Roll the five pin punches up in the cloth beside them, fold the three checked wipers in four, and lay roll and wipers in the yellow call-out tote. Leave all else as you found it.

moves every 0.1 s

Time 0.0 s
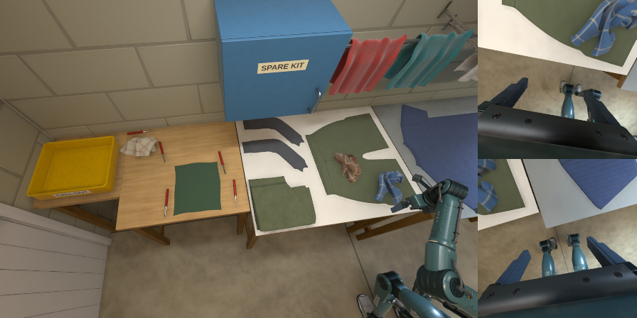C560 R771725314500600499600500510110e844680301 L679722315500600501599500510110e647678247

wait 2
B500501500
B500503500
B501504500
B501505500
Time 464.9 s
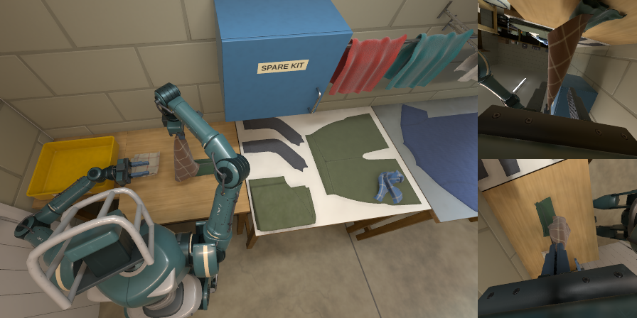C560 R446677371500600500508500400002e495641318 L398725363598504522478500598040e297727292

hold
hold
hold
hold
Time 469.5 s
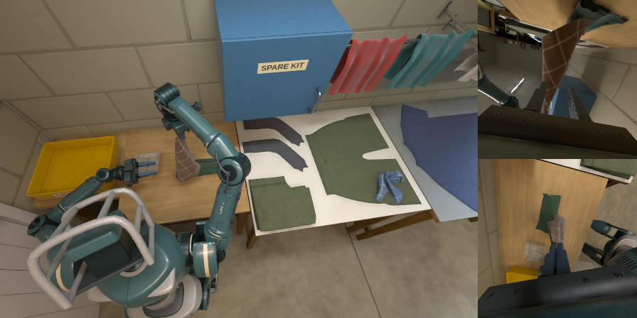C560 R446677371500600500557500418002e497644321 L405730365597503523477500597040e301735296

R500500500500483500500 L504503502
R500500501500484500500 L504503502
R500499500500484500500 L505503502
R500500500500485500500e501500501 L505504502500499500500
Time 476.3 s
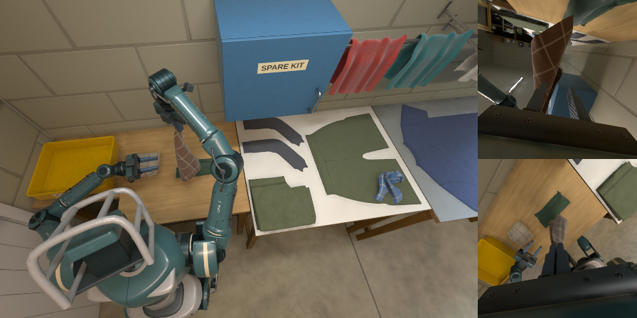C560 R446664371500600500590500457002e492644323 L409722368597503525475500597040e303731301

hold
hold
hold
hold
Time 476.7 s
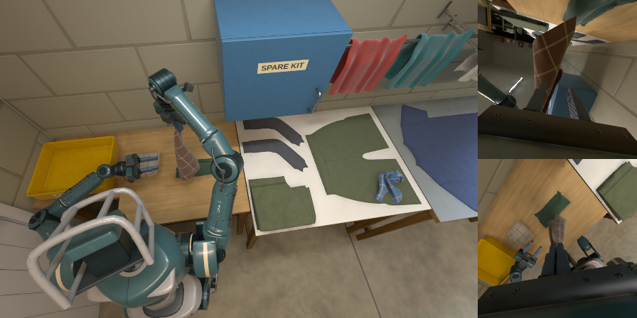C560 R446664371500600500590500457002e492644323 L409722368597503525475500597040e303731301

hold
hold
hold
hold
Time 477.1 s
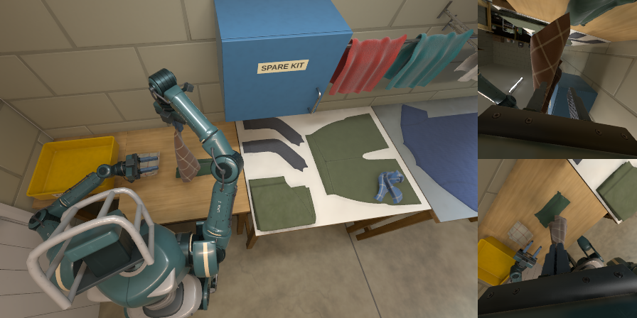C560 R446664371500600500590500457002e492644323 L409722368597503525475500597040e303731301

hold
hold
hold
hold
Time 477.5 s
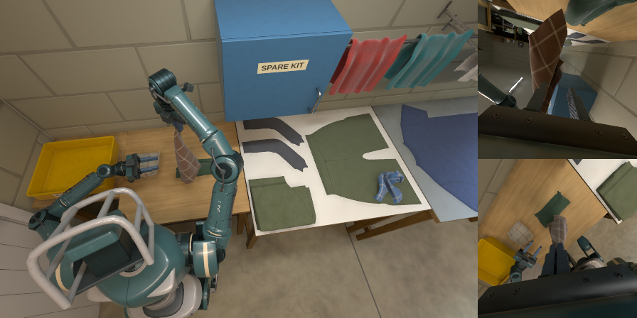C560 R446664371500600500590500457002e492644323 L409722368597503525475500597040e303731301

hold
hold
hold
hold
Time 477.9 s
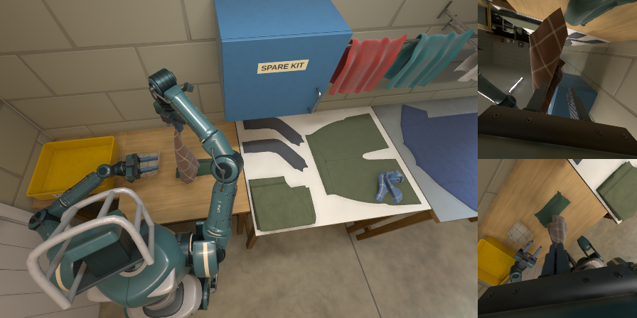C560 R446664371500600500590500457002e492644323 L409722368597503525475500597040e303731301

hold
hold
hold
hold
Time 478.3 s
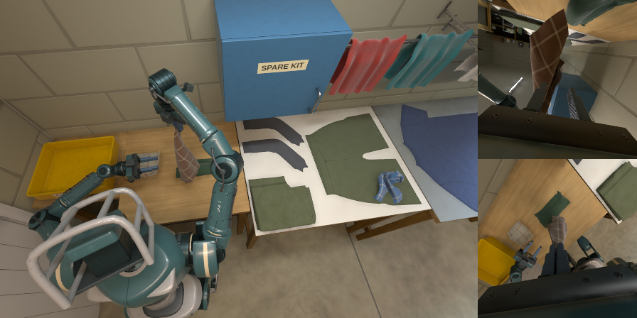C560 R446664371500600500590500457002e492644323 L409722368597503525475500597040e303731301

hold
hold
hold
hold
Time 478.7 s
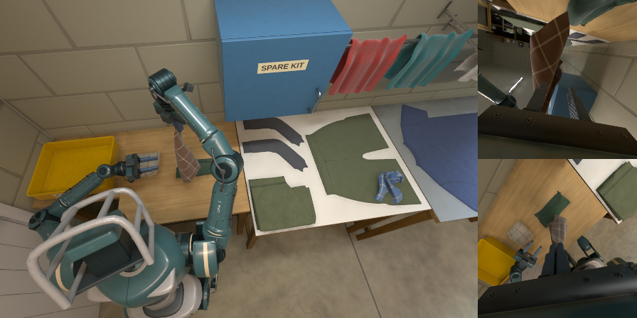C560 R446664371500600500590500457002e492644323 L409722368597503525475500597040e303731301

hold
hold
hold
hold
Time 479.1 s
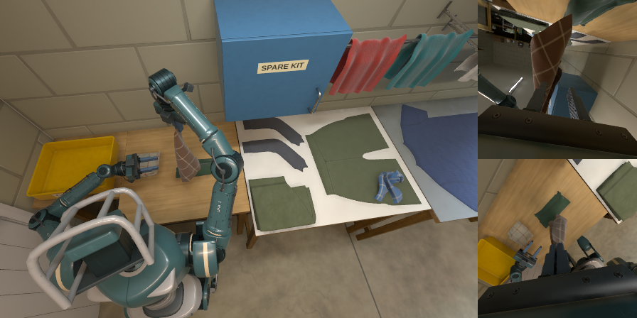C560 R446664371500600500590500457002e492644323 L409722368597503525475500597040e303731301

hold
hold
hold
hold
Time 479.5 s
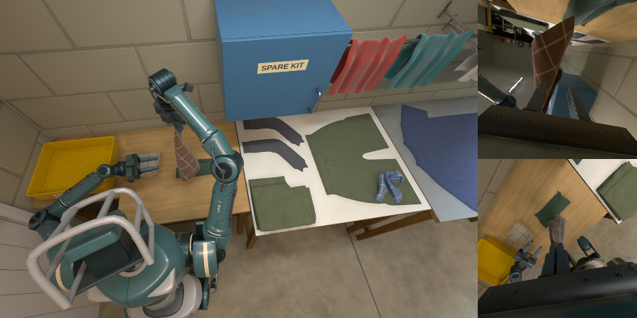C560 R446664371500600500590500457002e492644323 L409722368597503525475500597040e303731301

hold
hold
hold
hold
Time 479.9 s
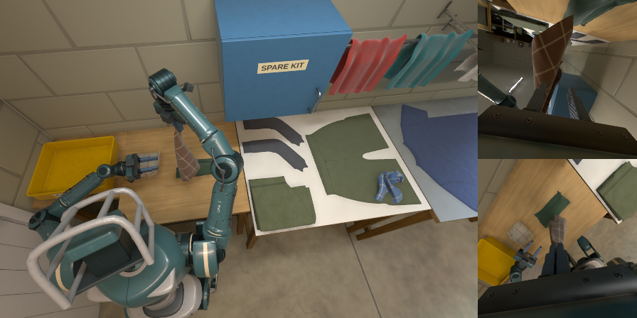C560 R446664371500600500590500457002e492644323 L409722368597503525475500597040e303731301

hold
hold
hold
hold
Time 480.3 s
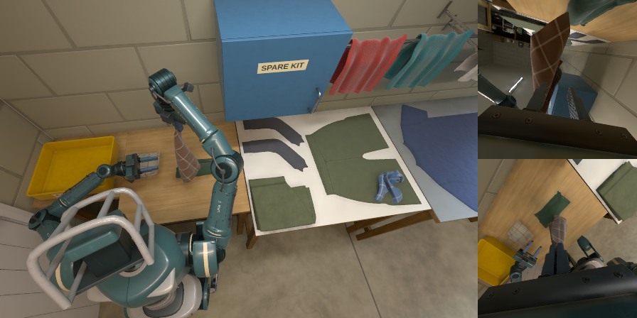C560 R446664371500600500590500457002e492644323 L409722368597503525475500597040e303731301

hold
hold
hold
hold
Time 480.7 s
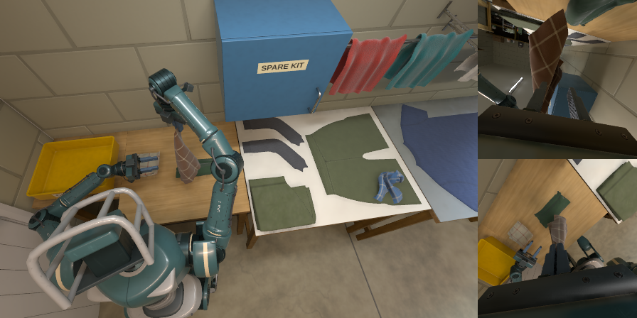C560 R446664371500600500590500457002e492644323 L409722368597503525475500597040e303731301

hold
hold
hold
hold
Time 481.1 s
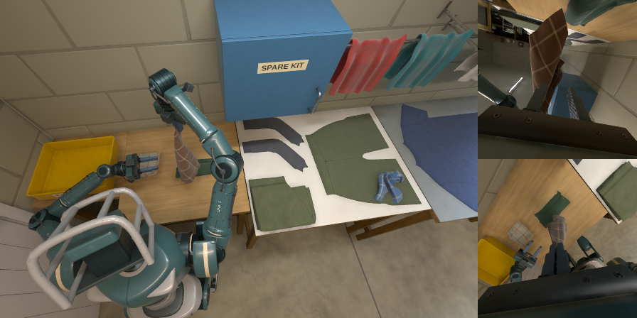C560 R446664371500600500590500457002e492644323 L409722368597503525475500597040e303731301

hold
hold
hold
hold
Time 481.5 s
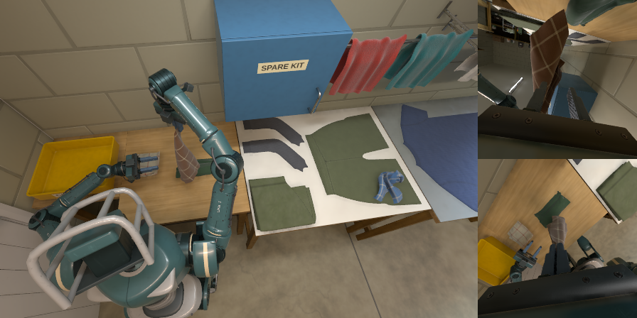C560 R446664371500600500590500457002e492644323 L409722368597503525475500597040e303731301

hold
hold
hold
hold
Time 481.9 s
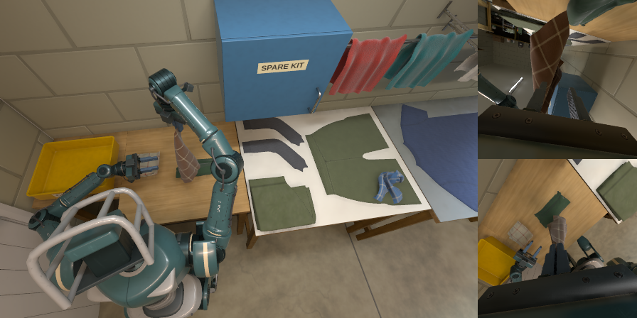C560 R446664371500600500590500457002e492644323 L409722368597503525475500597040e303731301

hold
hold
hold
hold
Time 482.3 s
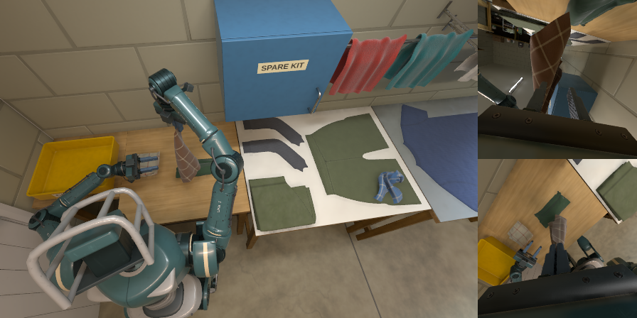C560 R446664371500600500590500457002e492644323 L409722368597503525475500597040e303731301

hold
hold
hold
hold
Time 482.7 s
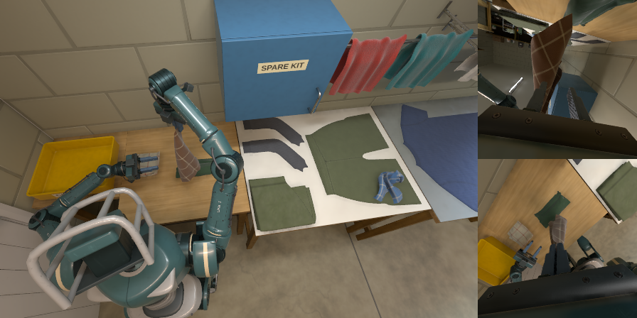C560 R446664371500600500590500457002e492644323 L409722368597503525475500597040e303731301

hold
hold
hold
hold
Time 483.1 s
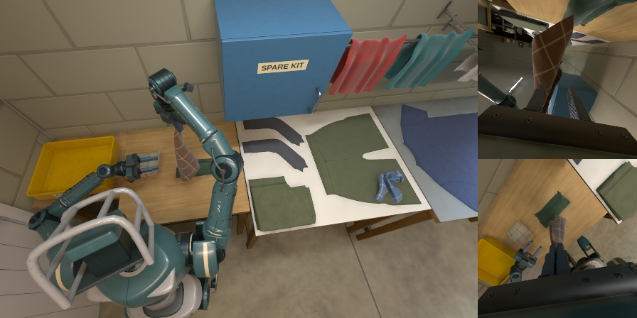C560 R446664371500600500590500457002e492644323 L409722368597503525475500597040e303731301

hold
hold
R500500500500499500500
R500500500500497500500e499498497
R500500500500495500500e498497496
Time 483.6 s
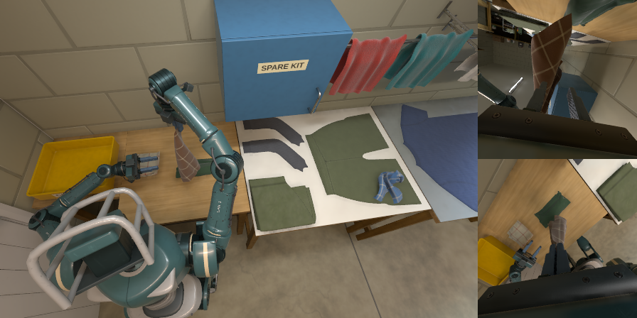C560 R446665371500600500591500459002e492644322 L409722368597503525475500597040e303731301

R500499500500493500500e498497497
R500500500500491500500
R499500500500489500500e499498498
R500500500500487500500
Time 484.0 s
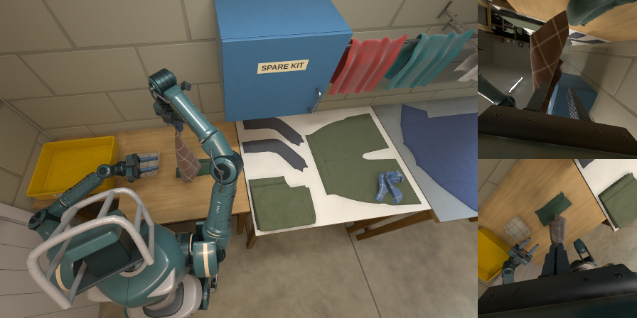C560 R446664371500600500596500471002e491643321 L409722368597503525475500597040e303731301

R500500500500486500500
R500500500500486500500
R500500500500485500500
R500500500500485500500
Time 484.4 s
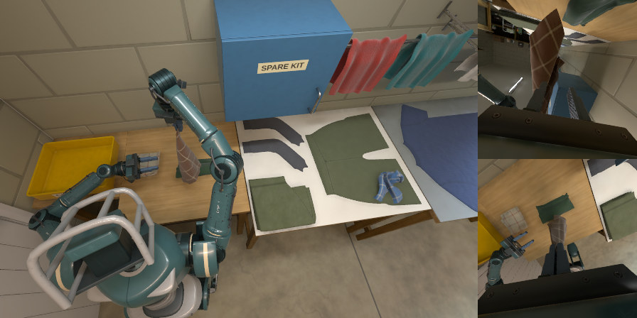C560 R446664371500600500600500492002e492644322 L409722368597503525475500597040e303731301

R500500500500485500500
R500500500500485500500
R500500500500486500500
R500500500500487500500e499499499
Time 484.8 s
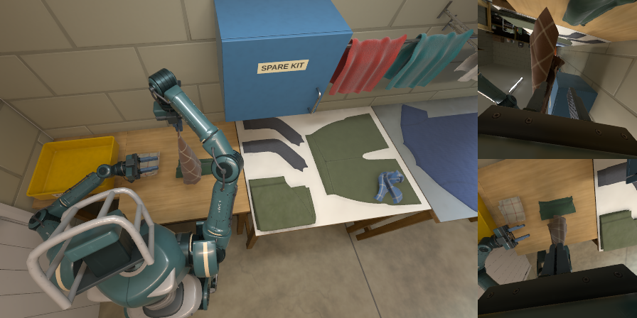C560 R446664371500600500599500515002e492645324 L409722368597503525475500597040e303731301

R500500500500488500500
R500499500500490500500
R500500500500492500500
R500500500500494500500
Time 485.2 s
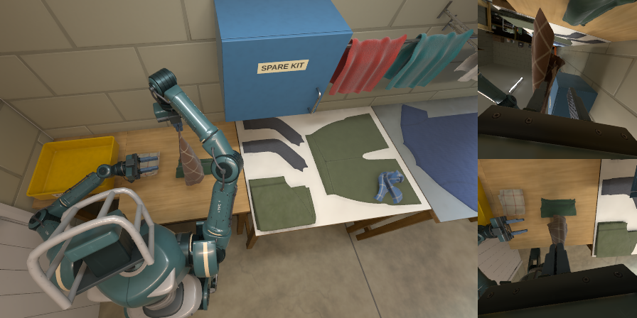C560 R446664371500600500596500529002e492645323 L409722368597503525475500597040e303731301

R500500500500496500500
hold
hold
hold
